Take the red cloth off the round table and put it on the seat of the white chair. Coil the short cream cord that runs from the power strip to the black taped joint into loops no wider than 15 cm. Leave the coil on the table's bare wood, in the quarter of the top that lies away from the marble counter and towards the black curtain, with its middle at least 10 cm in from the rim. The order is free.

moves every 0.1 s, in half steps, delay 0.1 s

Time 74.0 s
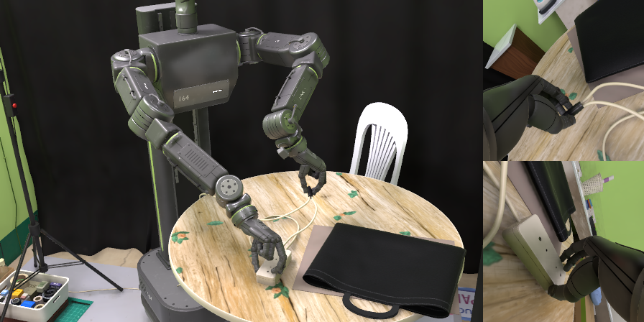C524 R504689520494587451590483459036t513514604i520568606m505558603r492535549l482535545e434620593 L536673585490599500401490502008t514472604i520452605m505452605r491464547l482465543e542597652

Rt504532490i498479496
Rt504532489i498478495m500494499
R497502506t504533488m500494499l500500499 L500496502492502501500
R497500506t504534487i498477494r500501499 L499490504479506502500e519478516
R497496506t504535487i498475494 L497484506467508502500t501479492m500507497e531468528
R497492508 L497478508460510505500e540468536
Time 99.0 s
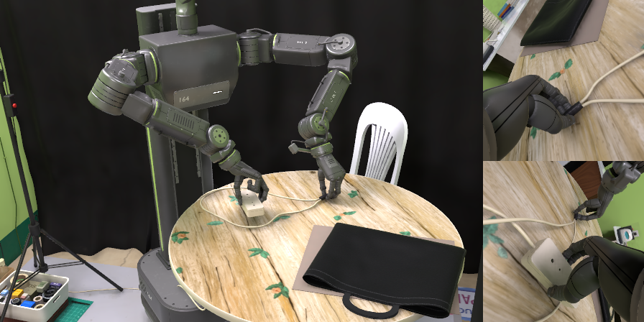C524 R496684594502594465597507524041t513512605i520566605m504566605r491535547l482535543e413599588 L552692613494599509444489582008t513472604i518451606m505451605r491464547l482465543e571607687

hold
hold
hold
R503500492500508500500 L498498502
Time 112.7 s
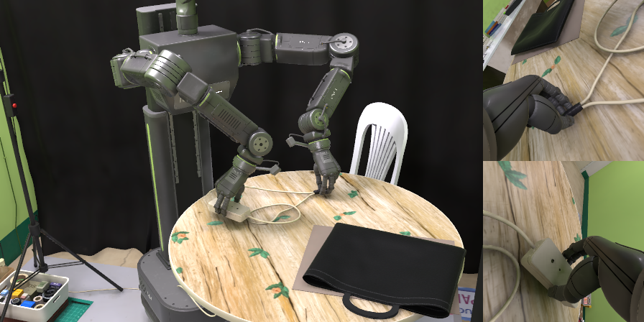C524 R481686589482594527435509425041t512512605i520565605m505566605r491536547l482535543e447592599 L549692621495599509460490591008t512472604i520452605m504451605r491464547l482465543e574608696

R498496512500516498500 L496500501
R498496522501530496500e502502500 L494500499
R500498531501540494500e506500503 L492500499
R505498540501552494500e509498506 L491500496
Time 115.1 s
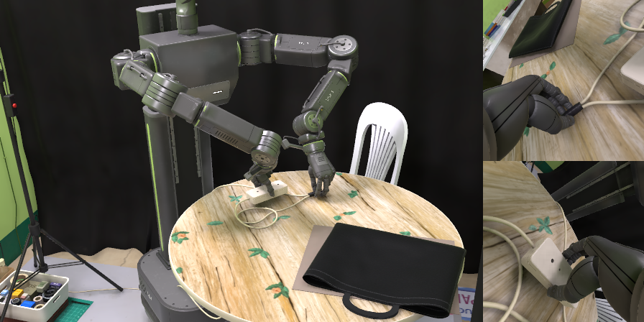C524 R509685610533594508459507591041t513512605i520566605m505566605r491536547l482535543e442607595 L545692618496599510459490591008t512472604i520452605m504451605r491464547l482465543e573609691

R532496479500568498500e476504489
R530498479500568498500e479508490 L496500501
R527498474500568498500e477504490
R523498472500568498500e479498490 L494500499
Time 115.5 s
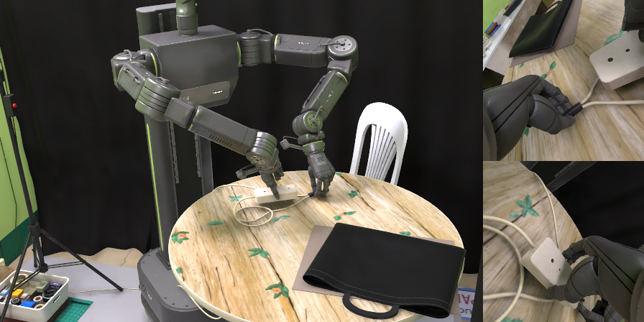C524 R515685606534594493501507600041t513512605i520566605m505566605r491536547l482535543e438608593 L545692618496599509459490591008t512472604i520452605m504451605r491464547l482465543e573609691

R522496469500568500500e485486495 L492498497
R518496469500568500500 L491498496500498498500
R514498468500566500500 L489500494500496498500
R510498469500562498500 L489500494
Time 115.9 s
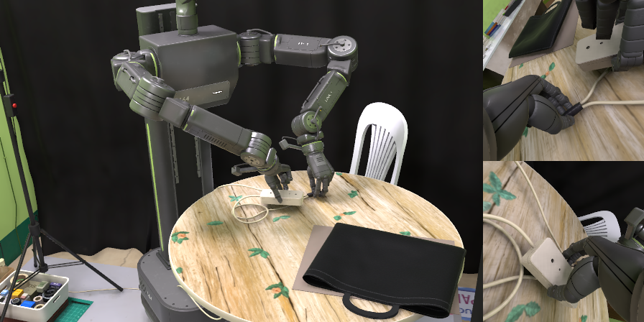C524 R519685601530594482534507594041t513512605i520566605m505565605r491536547l482535543e436605592 L544692617496599510458490590008t512472604i520452605m504451605r491464547l482465543e572610690

R505496470498556498500 L489500494500496500500
R502498476498544498500 L491500496
R499498482500534500500 L492498499500498500500
R500498490500520500500 L496498499500498500500
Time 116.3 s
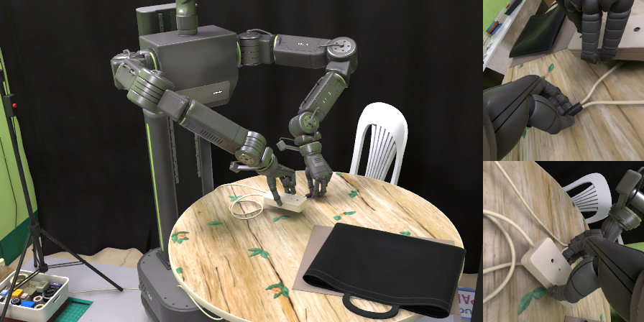C524 R520685595523594473562507578041t513512605i520566605m505565605r491536547l482535543e436600593 L542692616496599510457490589008t512472604i520452605m504451605r491464547l482465543e572610688

hold
hold
L498500502
hold
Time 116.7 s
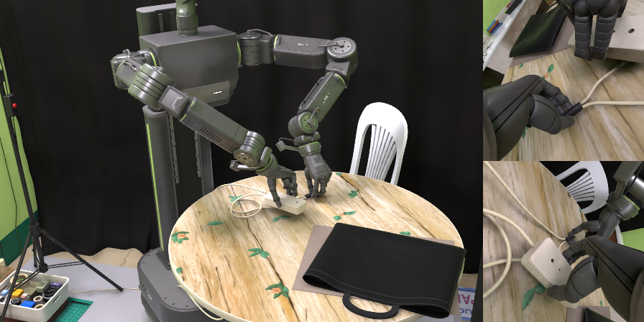C524 R520685595522594473566507575041t513512605i520566605m505565605r491536547l482535543e437599593 L542692616496599510456490589008t512472604i520452605m504451605r491464547l482465543e572610688

hold
Re491518494
R498498502e482538489
Re470556484
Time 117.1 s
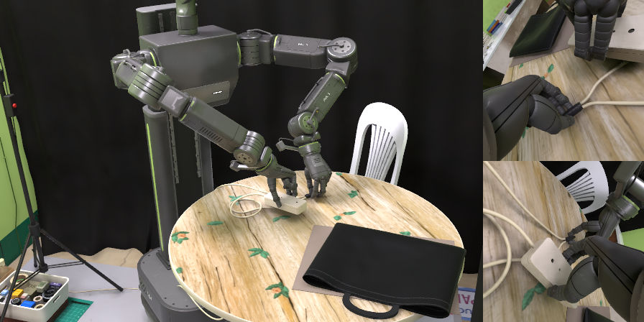C524 R520685595522594473565507575041t513512605i520566605m505565605r491536547l482535543e435600592 L542692616496599510456490589008t512472604i520452605m504451605r491464547l482465543e572610688

Re464566485 Le498502498
Re459574488
Re461588493 Lt504480492i498512495
Re462596499
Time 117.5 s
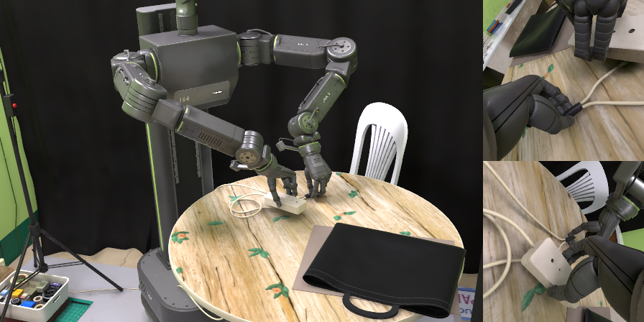C524 R520685595522594473565507575041t513512605i520566605m505565605r491536547l482535543e429611590 L542692616496599510456490589008t512472604i520452605m504451605r491464547l482465543e572610688

Re468602506
Re477602514
Re482606523
R498498500e488608532
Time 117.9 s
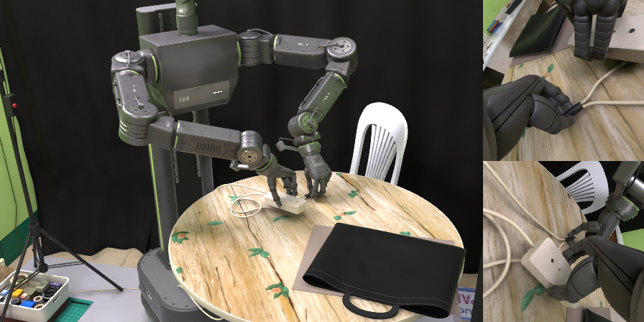C524 R520685595522594473565507575041t513512605i520565605m505565605r491536547l482535543e424628592 L542692616496599510456490589008t513472604i521452605m504451605r491464547l482465543e572610688

Re496608542
Re505604550
R497498493500506500500e506584546
R496498487500514500500e502554531
